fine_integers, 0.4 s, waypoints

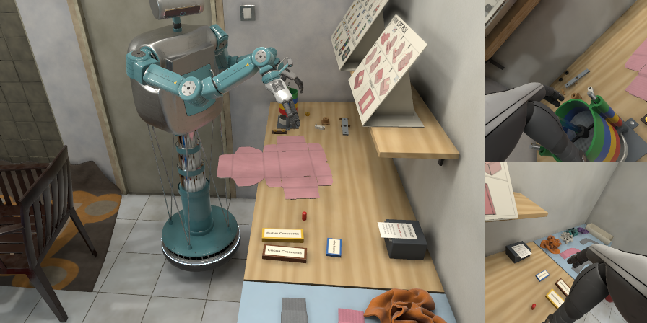R 682 -133 406, 22 21 -95, 72 -70 2, 96, tips 15 -17 120, 21 110 123, 4 111 122. L 281 531 190, 0 1 -100, -87 -50 0, 96, tips 15 18 121, 21 -112 120, 4 -111 123. Base. Camera 1292 -1189 988, -53 67 -53, 80 60 -5
68168,-13262,40637,-27652,-11768,-4389,9600,1538,-1714,12050,2075,10960,12265,436,11100,12241,28062,53096,18958,-27171,15661,102,9600,1509,1753,12077,2139,-11219,12015,357,-11096,12250,0,0,0

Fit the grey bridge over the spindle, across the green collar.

68148,-13285,40623,-27649,-11766,-4387,9600,1542,-1730,12043,2110,11057,12097,442,11104,12236,28054,53095,20658,-27170,15658,102,9600,1531,1801,12012,2133,-11161,12081,365,-11107,12289,-5,28,-1
